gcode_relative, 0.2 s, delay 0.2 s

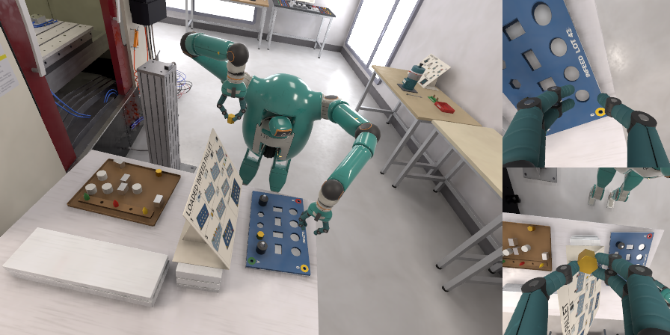R 398 -179 426, 0 0 -100, -20 98 0, 18, tips 0 -17 144, 12 20 146, -12 16 146. L 595 242 130, -1 -1 -100, 30 95 -1, 33, tips 0 25 145, 12 -25 147, -12 -25 147. Base. Camera 1265 9 969, -74 -6 -67, -21 96 15

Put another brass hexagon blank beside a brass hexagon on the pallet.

T1 G91 G1 X0.0 Y0.0 Z0.0 A0.0 B0.0 C0.0 S3.0
T2 G91 G1 X0.0 Y0.0 Z0.0 A0.0 B0.0 C0.0 S32.6
M100 (base) -0.1 2.6 0.0
